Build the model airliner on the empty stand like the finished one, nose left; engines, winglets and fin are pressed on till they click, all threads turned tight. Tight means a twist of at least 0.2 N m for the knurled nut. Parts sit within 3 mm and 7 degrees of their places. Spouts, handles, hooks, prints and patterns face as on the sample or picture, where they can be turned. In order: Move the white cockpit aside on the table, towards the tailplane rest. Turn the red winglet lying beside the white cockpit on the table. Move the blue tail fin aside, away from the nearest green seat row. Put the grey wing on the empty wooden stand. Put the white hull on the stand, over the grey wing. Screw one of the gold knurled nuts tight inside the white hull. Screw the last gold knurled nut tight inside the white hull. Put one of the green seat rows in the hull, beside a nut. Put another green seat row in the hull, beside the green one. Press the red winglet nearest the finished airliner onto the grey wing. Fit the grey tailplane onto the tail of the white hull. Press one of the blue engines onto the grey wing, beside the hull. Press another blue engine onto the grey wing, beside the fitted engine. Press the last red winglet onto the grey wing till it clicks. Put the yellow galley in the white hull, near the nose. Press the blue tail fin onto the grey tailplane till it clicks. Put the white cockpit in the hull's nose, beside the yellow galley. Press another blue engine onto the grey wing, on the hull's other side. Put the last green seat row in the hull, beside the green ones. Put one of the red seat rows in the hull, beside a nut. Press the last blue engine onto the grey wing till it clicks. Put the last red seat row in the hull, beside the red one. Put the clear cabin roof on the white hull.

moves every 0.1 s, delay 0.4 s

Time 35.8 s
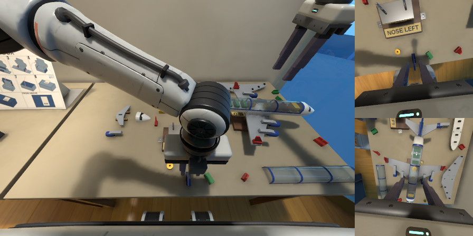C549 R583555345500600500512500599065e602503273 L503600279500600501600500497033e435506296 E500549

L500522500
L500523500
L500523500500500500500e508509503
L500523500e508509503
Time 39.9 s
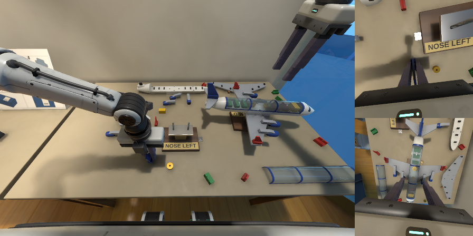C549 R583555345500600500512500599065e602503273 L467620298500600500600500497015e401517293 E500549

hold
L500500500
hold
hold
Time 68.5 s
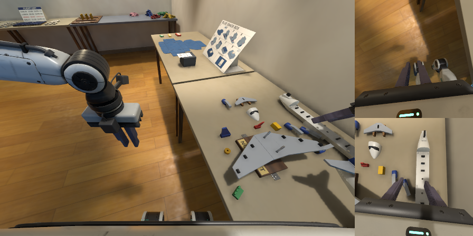C549 R659606334489591539598504520073e628535244 L453598302500600500600500497025e385510279 E500549

R500500500500500500500
hold
hold
R499509500
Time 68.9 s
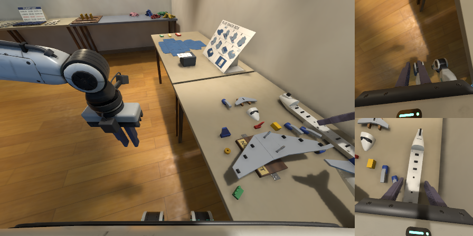C549 R664608335490591541597500525073e628535247 L453598302500600500600500497025e385510279 E500549

R498518500
R499522500
R500521500
R500517500
R500511500
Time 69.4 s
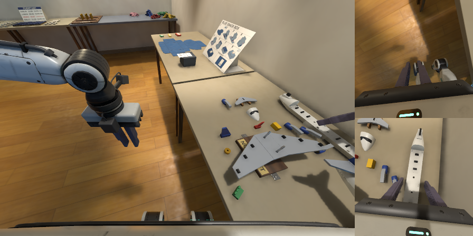C549 R664610335489591541597500525073e628536247 L453598302500600500600500497025e385510280 E500549

R500506500
hold
hold
R500499500500500500473
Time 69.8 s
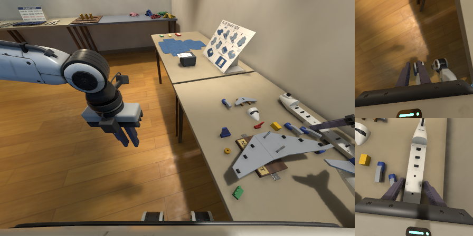C549 R663619335489591541597500525073e627539249 L453598302500600500600500497025e385510279 E500549

hold
hold
hold
hold
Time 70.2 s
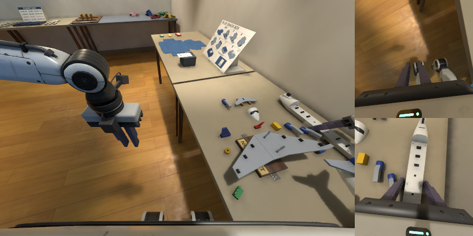C549 R663620335489591541597500525073e627539249 L453598302500600500600500497025e385510279 E500549

hold
hold
hold
R500491500
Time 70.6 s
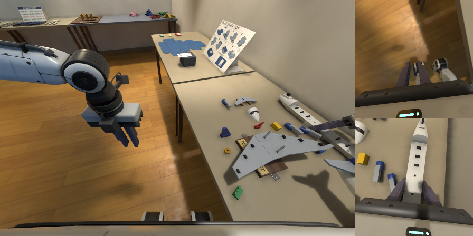C549 R663619335489591541597500525056e627539249 L453598302500600500600500497025e385510279 E500549

R500479500
R499461501
R499447500
R498441500501498500500
R496440498501496498500
R487442495499488494500e501484494
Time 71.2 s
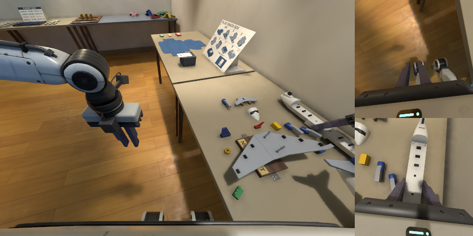C549 R663614334490591540597500525056e627536247 L453598302500600500600500497025e384510279 E500549

R478447492497479491500e499482495
R471457490496472488500
R468468487495468487500
R466477486494466488500
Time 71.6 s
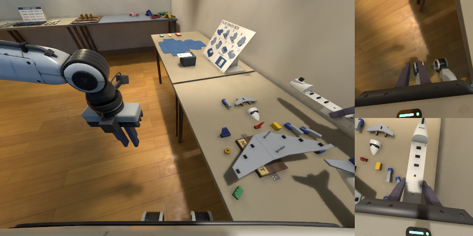C549 R662588334490592539595497530056e628530244 L453598302500600500600500497025e384510279 E500549

R465483487493465489500
R466486487493465490500
R466487486493465492500
R466489486492465494500
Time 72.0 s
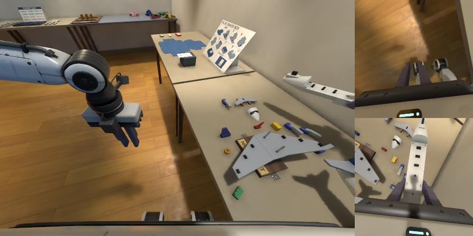C549 R650572328493596527572485568056e628526242 L453598302500600500600500497025e385510280 E500549

R466492487492465495500
R466496486492465495500e497491505
R467498486491465497500
R467500486490465498500
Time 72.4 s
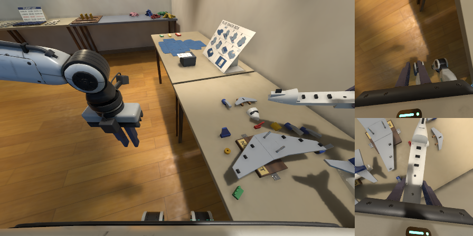C549 R635566323497599513523488597056e627523244 L453598302500600500600500497025e385510280 E500549

R467504486490465499500
R466506486490466501500
R467508486490466503500
R467511486489466504500e494495512
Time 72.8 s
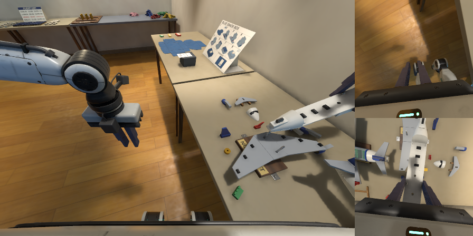C549 R620565317501600498468502595056e625520247 L453598302500600500600500497025e385510280 E500549

R467513486489466504500e493494513
R467514486489466505500e492496515
R467515486488467507500e491498517
R467515486487468509500e490499519
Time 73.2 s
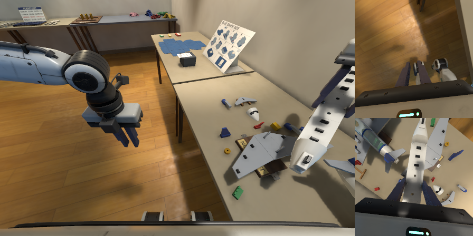C549 R605569310504599484423514563056e623519252 L453598302500600500600500497025e385510280 E500549

R468515487488469509500e489500520
R473515489490474508500e490502518
R480516492492481507500e492504515
R489516496495490504500e496505509
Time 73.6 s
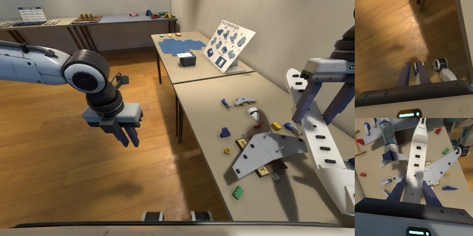C549 R590575304508595469402513512056e619517260 L453598302500600500600500497025e385510279 E500549

R497514499e499504504
R500507500500500500500
hold
hold
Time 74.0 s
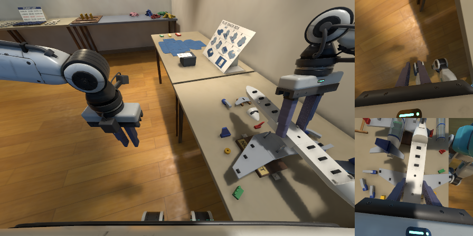C549 R580583300511591460403500475056e616519266 L453598302500600500600500497025e385510279 E500549

hold
hold
hold
hold
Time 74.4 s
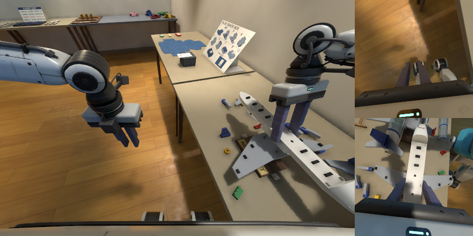C549 R579586300511591460403500475056e616519266 L453598302500600500600500497025e385510280 E500549

R500498499
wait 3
R500500500
R500502501499500500500
R500504501
R500505501
R500505500
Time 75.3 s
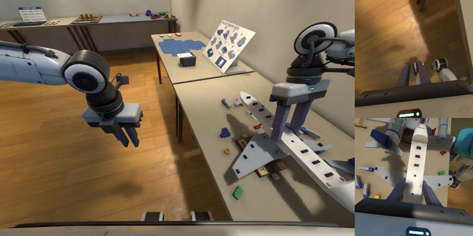C549 R579586300511591460403500475056e616520266 L453598302500600500600500497025e385510280 E500549

R499504500
R499504500
R500504500
R500504500
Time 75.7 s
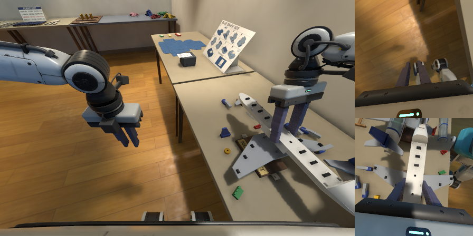C549 R580588300511591459403500475056e616520267 L453598302500600500600500497025e385510280 E500549

R500502500
hold
hold
R500500500
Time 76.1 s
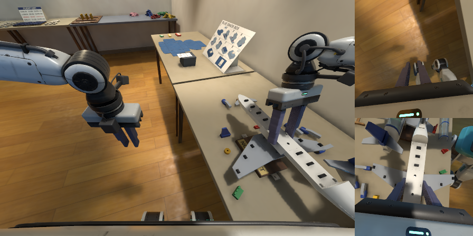C549 R579591300511591459403500475056e616521267 L453598302500600500600500497025e385510280 E500549

R500502500
R500504500
R500504500
R500504500
R500504499
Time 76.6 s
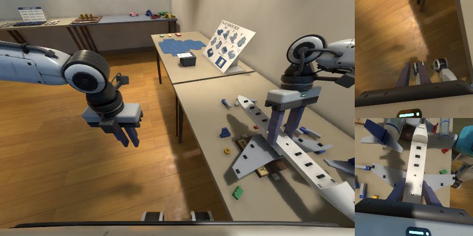C549 R580592300511591459403500475056e616522267 L453598302500600500600500497025e385510280 E500549

R500504499
R500505500
R499505500
R499504500
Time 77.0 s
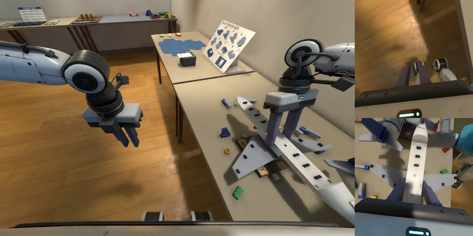C549 R580594300511591459403500475056e616523267 L453598302500600500600500497025e385510280 E500549

R500504500
R500504500
R500503500
hold
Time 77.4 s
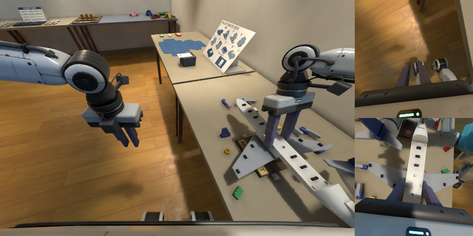C549 R579597300511591459403500475056e616524268 L453598302500600500600500497025e385510280 E500549

hold
R500501500500500501510
hold
hold
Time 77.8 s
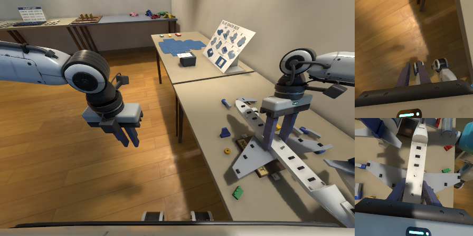C549 R579598300511591459403500475056e616524268 L453598302500600500600500497025e385510280 E500549

hold
hold
hold
R500492500
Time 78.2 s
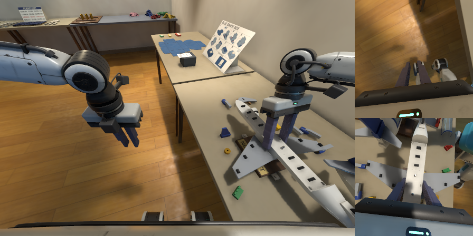C549 R579598300510591459403500475063e616524268 L453598302500600500600500497025e385510280 E500549

R499481500501500500500
R491470501503500500500e499486496
R479464503507500502475e497481496
R463474505513500503500
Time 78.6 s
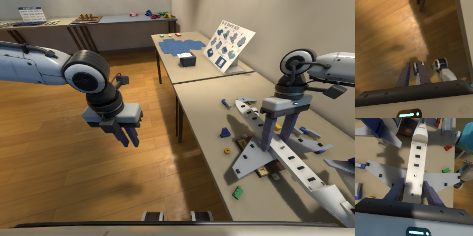C549 R579597300510591459403499475066e616524268 L453598302500600500600500497025e385510280 E500549

R451491506518500505500
R448511507518500505500
R452528507517500505500
R462541505513500505500e494507511
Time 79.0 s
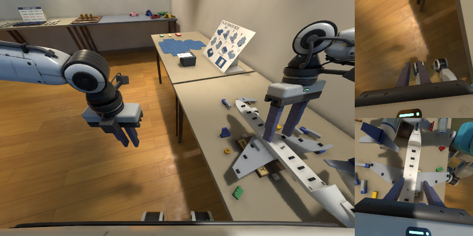C549 R570584302508595471403500474053e616517266 L453598302500600500600500497025e385510280 E500549

R474547504509500504500e495510511
R486545502505500503500
R495539501
R499528500501500501500
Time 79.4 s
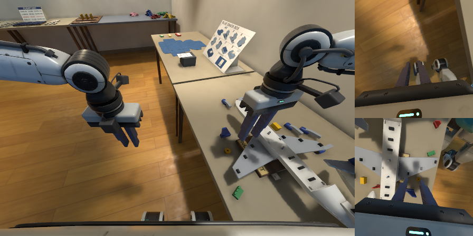C549 R550595304502600495403501474041e613518270 L453598302500600500600500497025e385510280 E500549

R500518500
R500509500
hold
hold
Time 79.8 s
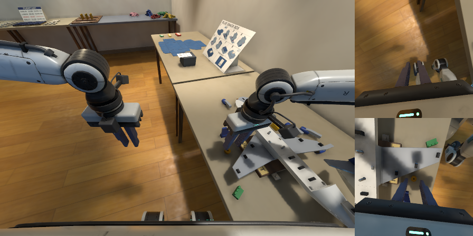C549 R546611305500600500403500474041e612524274 L453598302500600500600500497025e385510279 E500549

hold
R500505500
R500511500
R500514500
R500513500500501500500
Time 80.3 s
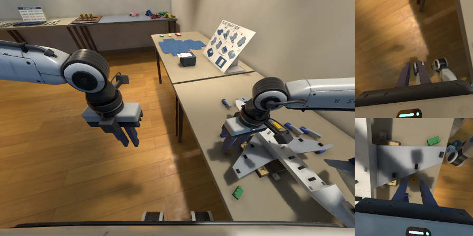C549 R546613305500600500403500474041e612525274 L453598302500600500600500497025e385510280 E500549

R500510500
R500507501
hold
R500501500
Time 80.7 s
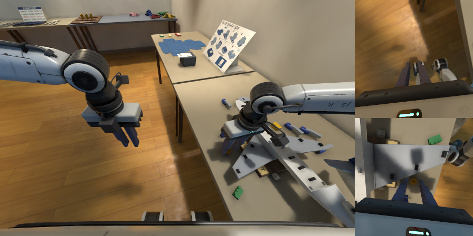C549 R546618305500600500403500474041e611527275 L453598302500600500600500497025e385510279 E500549

R500500499500500500473
hold
R500500500
hold
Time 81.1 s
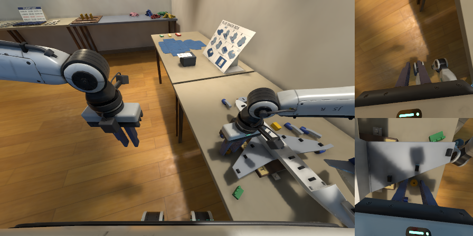C549 R546621305500600500403500475041e611528276 L453598302500600500600500497025e385510279 E500549

hold
hold
hold
hold
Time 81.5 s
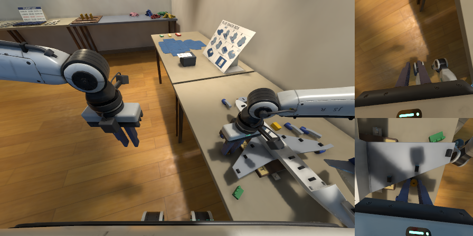C549 R546621305500600500403500475023e611528276 L453598302500600500600500497025e385510279 E500549

R500491500e499493499
R500481500
R500467500
R501455500
R505448501
R512448502e507481483
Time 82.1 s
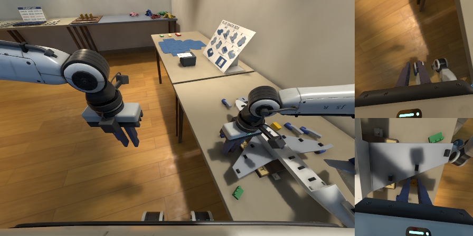C549 R546617305500600500403500475023e611526275 L453598302500600500600500497025e385510279 E500549

R526455504500499499500
R540465506
R548477507
R550486508499499500500
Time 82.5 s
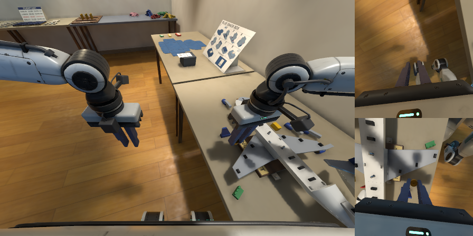C549 R549595305499600500403500475023e614518268 L453598302500600500600500497025e385510280 E500549

R543496507
R531503505
R517509503e504502492
R505512501e502502497
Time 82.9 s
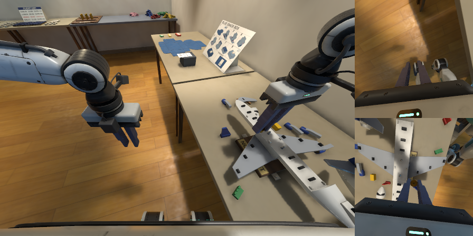C549 R568583308499600500404499473023e622521256 L453598302500600500600500497025e384510280 E500549

R500508500e501501499
hold
hold
hold
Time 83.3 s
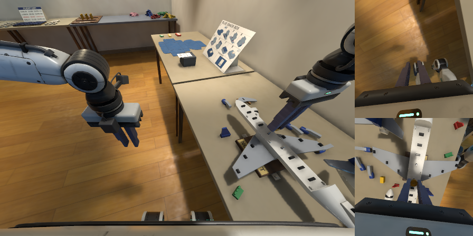C549 R577586309500600500404500473023e625524251 L453598302500600500600500497025e385510280 E500549

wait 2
R500505501
R500510501
R500512500
R500510500501500500500
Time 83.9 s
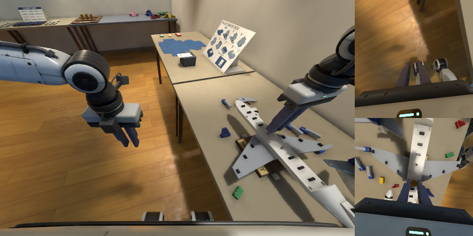C549 R577587309500600500404500473023e625524251 L453598302500600500600500497025e385510280 E500549

R500506500
hold
hold
R500501501500524500500
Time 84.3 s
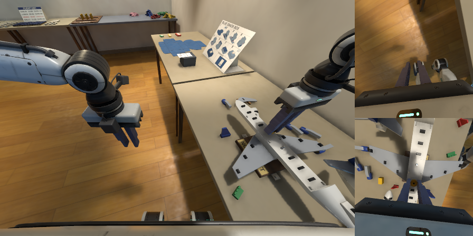C549 R577591310500600500404500473023e625525252 L453598302500600500600500497025e385510280 E500549

R500501501500548500500
R500501501500556500500
R500501501500556500500e499498501
R500501501500556501500
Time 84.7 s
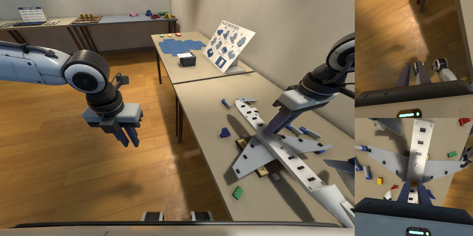C549 R577592310500600501402500478023e625525252 L453598302500600500600500497025e385510280 E500549

R500501501500557501500e500497499
R500501501500557500500
R500501501500557500500
R500501501500556500500e500498499
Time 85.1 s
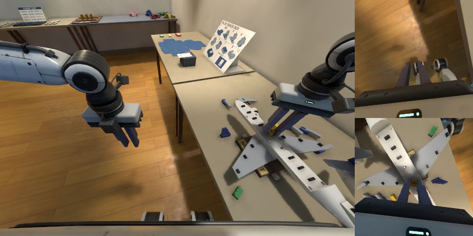C549 R577592310500600500418500557023e625525252 L453598302500600500600500497025e385510280 E500549

R500501500500556501500
R500501500500557501500
R500501500500557500500e500496499
R500501500500556500500
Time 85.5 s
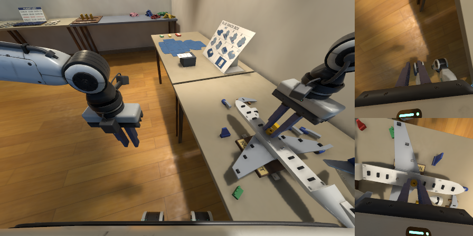C549 R577592310500600500491500600023e625524252 L453598302500600500600500497025e385510280 E500549

R500501500500556500500
R500501500500556500500
R500501500500556500500e500497499
R500501500500556500500
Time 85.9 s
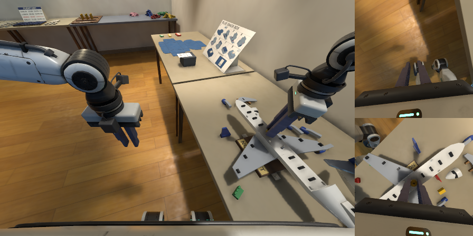C549 R577592310500600500570500572023e625523251 L453598302500600500600500497025e385510280 E500549

R500501500500556500500
R500501500500556501500
R500501500500556501500e500497498
R500501500500556500500
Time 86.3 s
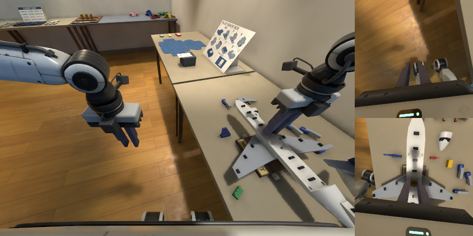C549 R577592310500600500600500494023e624522251 L453598302500600500600500497025e385510280 E500549

R500501500500556500500
R500501500500556500500
R500501500500556500500e499496500
R500501500500556500500
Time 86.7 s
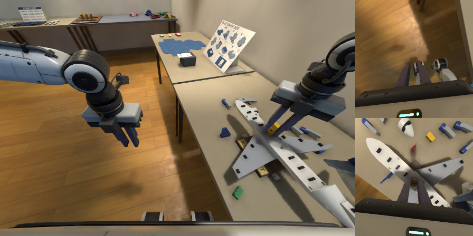C549 R577592310500600500561500421023e624521251 L453598302500600500600500497025e385510280 E500549

R500501501500552500500
R500501501500533500500
hold
hold
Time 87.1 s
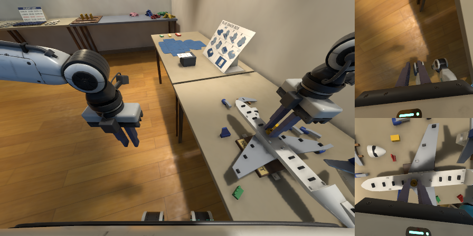C549 R577592310500600500480500402023e624521251 L453598302500600500600500497025e385510280 E500549

hold
R500500500500500500500
hold
hold
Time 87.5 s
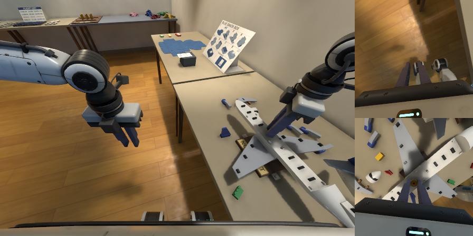C549 R577592310500600500443500418023e624521251 L453598302500600500600500497025e385510280 E500549

hold
R500500500500500500510
R500500500500500500508
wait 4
R500500500500491500500
R500501500500469500500
